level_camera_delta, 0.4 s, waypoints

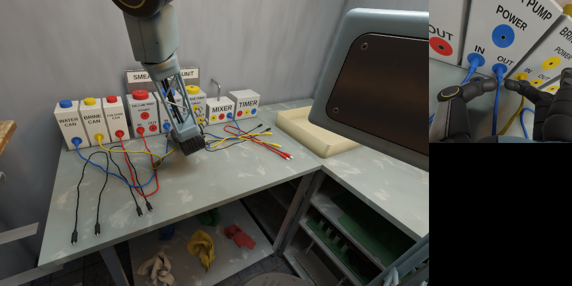R -127 486 826, -26 34 90, 82 -42 39, 13, tips 0 -18 157, 30 122 159, 0 17 160, -30 124 158. Camera 1332, 4 56 83, 100 -7 0

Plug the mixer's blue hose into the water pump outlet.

R500502497500500499501t500500501i500503498m500498500r500500500
